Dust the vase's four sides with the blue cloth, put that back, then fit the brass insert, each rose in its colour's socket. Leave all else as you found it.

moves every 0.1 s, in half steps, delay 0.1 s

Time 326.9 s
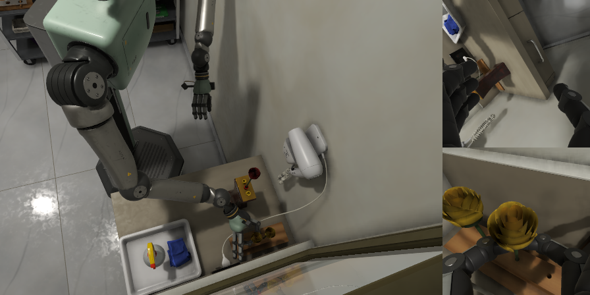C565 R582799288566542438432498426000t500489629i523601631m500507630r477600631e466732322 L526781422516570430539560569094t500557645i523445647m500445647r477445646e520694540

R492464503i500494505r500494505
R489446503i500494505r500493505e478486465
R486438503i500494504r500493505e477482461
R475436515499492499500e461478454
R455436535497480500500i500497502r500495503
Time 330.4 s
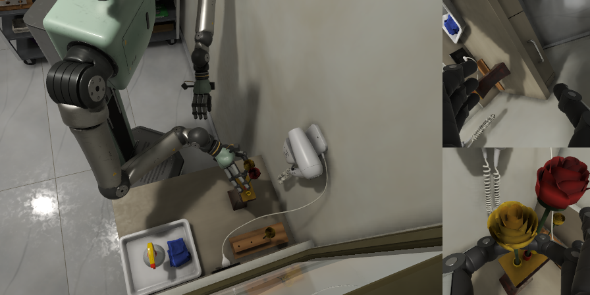C565 R567758347586536463468480407000t500490629i523581644m500507630r477580645e449738324 L526781422516570430539560569094t500557645i523445647m500445647r477445646e520694540

R497504500
hold
R497498500
Rt500504498i500499500m500494497
Rt500501499m500498499
Rt500499500i500501500m500501500
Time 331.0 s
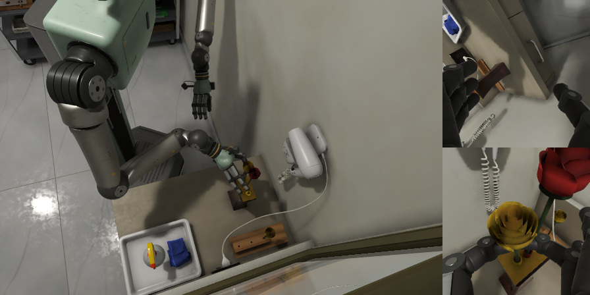C565 R567760347586536463468480407000t500489629i523581644m500507630r477580645e448738324 L526781422516570430539560569094t500557645i523445647m500445647r477445646e520694540

Ri500501500
Rt500499500
Rt500499500m500501500
Rt500496500m500503500
Rt500492500i500507496m500508499r500507496
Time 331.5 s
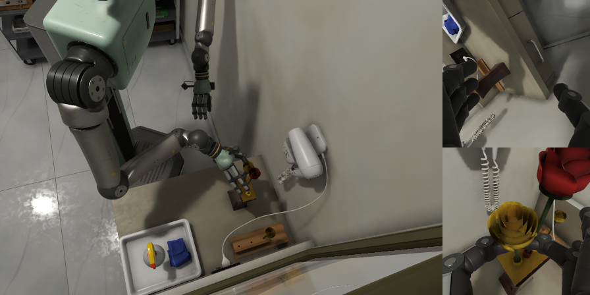C565 R567760347586536463468480407003t500488629i523581644m500508631r477580645e448738324 L526781422516570430539560569094t500557645i523445647m500445647r477445646e520694540

Ri500511493m500508500r500513492
Rt500495500i500512492m500506500r500517489
Rt500498500i500511492r500513491
Ri500511491r500511492
R494500500i500509493
